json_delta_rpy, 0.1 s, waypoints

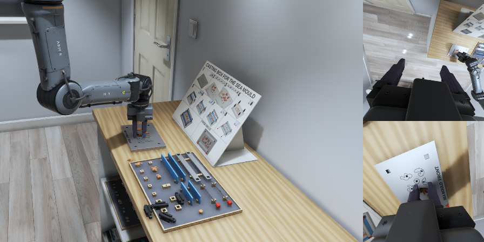R 353 -45 26, 0 0 -100, -98 22 0, 25. L 440 374 555, 0 0 -100, 0 -100 0, 94. Base. Camera -6 -1152 665, 39 81 -44, 91 -40 8

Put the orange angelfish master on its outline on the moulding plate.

{"right": {"position": {"x": 0.1, "y": -0.4, "z": -1.0}, "rotation": {"roll": 0.2, "pitch": 0.3, "yaw": 0.0}}, "left": {"position": {"x": 0.1, "y": -0.1, "z": -0.1}}}
